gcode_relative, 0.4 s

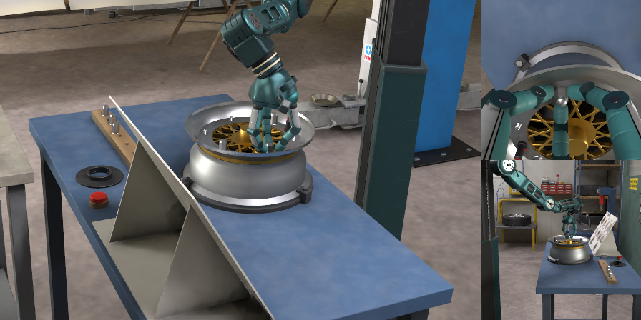R 215 519 132, 0 0 -100, 96 -29 0, 18, tips 0 -18 153, 15 9 152, -14 8 153. Base. Camera 265 2001 813, 1 -90 -44, -100 -3 4

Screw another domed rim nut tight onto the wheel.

G91 G1 X-0.6 Y-0.7 Z-1.6 A0.0 B0.1 C4.1 S25.9
M100 (thumb) 0.0 31.7 -20.1
M100 (index) -37.6 -21.8 -31.8
M100 (middle) 33.9 -20.2 -32.5
